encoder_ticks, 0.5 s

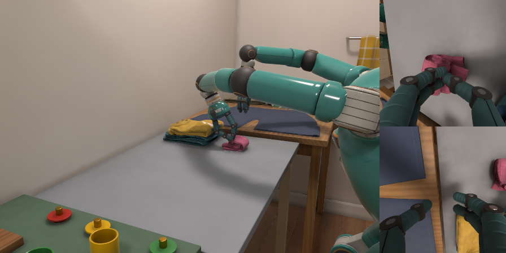R joints 126 64 -77 87 102 -95 -44, 575 -184 128, 1 0 -100, -10 100 0, 34, tips 0 -27 145, 12 25 147, -12 25 147. L joints 130 27 -102 43 -43 98 51, 551 4 49, -46 -8 -89, 87 17 -47, 0, tips 0 8 144, 12 -1 145, -12 -3 147. Torso joints 328. Base. Camera 16 1133 425, 52 -81 -26, -84 -54 -1
3481,2781,1166,3043,3214,965,1549,34,0,-27,145,12,25,147,-12,25,147,3527,2350,883,2542,1561,3161,2629,0,0,8,144,12,-1,145,-12,-3,147,328,0,0,2048

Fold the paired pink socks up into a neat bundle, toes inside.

3481,2781,1166,3043,3214,965,1549,34,0,-26,145,12,25,147,-12,25,147,3530,2353,880,2545,1555,3159,2630,31,0,25,146,12,-24,147,-12,-25,147,328,0,0,2048
